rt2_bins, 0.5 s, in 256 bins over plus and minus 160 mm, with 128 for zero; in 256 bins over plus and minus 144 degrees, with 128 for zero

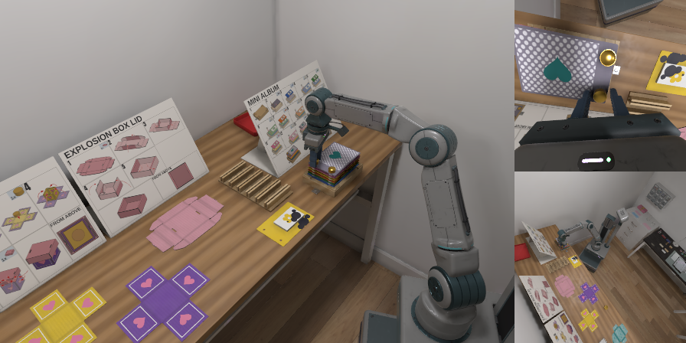R 494 -332 100, 0 1 -100, 20 98 1, 37. Base. Camera 363 725 924, 24 -74 -63, -96 -27 -5

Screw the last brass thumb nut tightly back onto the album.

0 128 128 128 128 128 184 170 128 128 128
